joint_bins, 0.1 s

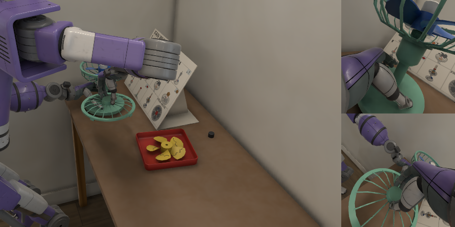R joints 114 64 -117 130 88 -35 -24, 338 -117 168, 0 0 -100, 12 99 0, 37, tips 15 18 125, 24 70 126, 6 70 125, -10 43 56. L joints 7 1 -9 99 38 -11 21, 461 51 41, 51 -71 -49, -86 -48 -19, 96, tips 18 7 123, 21 -106 124, 4 -106 125, -13 -107 121. Torso joints 453. Base. Camera -382 -994 822, 66 53 -53, 66 -75 7

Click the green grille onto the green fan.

142 130 129 133 137 121 133 59 128 131 128 128 128 128 128 127 128 128 128 128 128 128 128 129 128 127 128 255 128 128 128 128 128 128 128 128 128 128 128 128 127 128 128 128
